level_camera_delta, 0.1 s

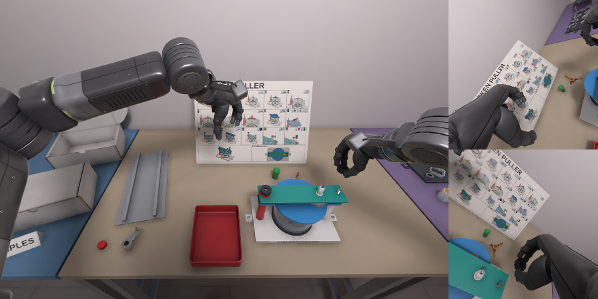R 313 364 341, 1 100 6, 4 -6 100, 22, tips 15 29 124, 24 66 125, 6 65 125, -10 43 56, -22 42 51. L 8 301 433, 3 100 5, -57 5 -82, 63, tips 15 -8 124, 24 -85 125, 7 -86 125, -10 -41 66, -22 -39 60. Base. Camera 546, 0 66 75, 100 0 0

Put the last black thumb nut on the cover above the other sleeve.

R488500464500471500485t501516495i498492498m500492497r500499500l500500500 L500500500500500500501t499500500i500500500m500500500r500500500l500500499 B500500500
